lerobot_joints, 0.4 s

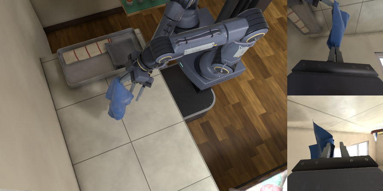R joints -55 61 -26 107 -11 -41 13, 517 178 145, 68 64 -37, -69 73 0, 30. L joints -45 18 -40 83 -2 51 -11, 568 179 381, 55 -14 -82, 25 97 0, 3. Torso joints 516. Base. Camera 714 575 1230, -21 -33 -92, -92 39 7
{"right_j1.pos": -55.3, "right_j2.pos": 60.6, "right_j3.pos": -25.9, "right_j4.pos": 107.0, "right_j5.pos": -10.8, "right_j6.pos": -40.8, "right_j7.pos": 12.6, "right_grip.pos": 27, "left_j1.pos": -44.6, "left_j2.pos": 17.8, "left_j3.pos": -40.3, "left_j4.pos": 82.6, "left_j5.pos": -2.4, "left_j6.pos": 51.4, "left_j7.pos": -10.7, "left_grip.pos": 3, "t1.pos": 516.3, "forward.pos": 0.0, "left.pos": 0.0, "turn_left.pos": 0.0}

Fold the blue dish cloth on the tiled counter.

{"right_j1.pos": -55.3, "right_j2.pos": 60.6, "right_j3.pos": -25.9, "right_j4.pos": 107.0, "right_j5.pos": -10.8, "right_j6.pos": -40.8, "right_j7.pos": 12.6, "right_grip.pos": 27, "left_j1.pos": -44.6, "left_j2.pos": 17.8, "left_j3.pos": -40.3, "left_j4.pos": 82.6, "left_j5.pos": -2.5, "left_j6.pos": 51.3, "left_j7.pos": -10.7, "left_grip.pos": 5, "t1.pos": 516.3, "forward.pos": 0.0, "left.pos": 0.0, "turn_left.pos": 0.0}
